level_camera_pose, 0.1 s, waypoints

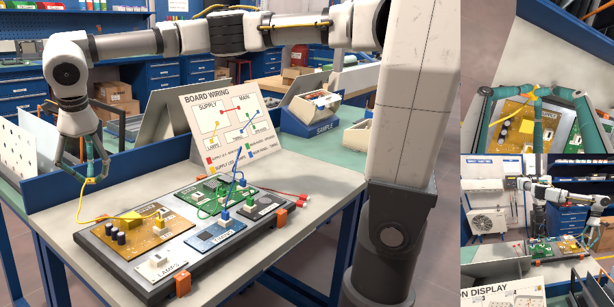R -332 381 787, -6 95 29, 78 -14 61, 9, tips 0 -15 198, 0 0 193, -14 10 199. Base. Camera 1377, 1 37 93, 100 -2 0
R417595447494595529578486561009t500500500i500500500m500500500 B500500500

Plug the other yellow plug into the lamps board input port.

R426595438499599515586493550011t500521492i489495495m523474486 B501500500
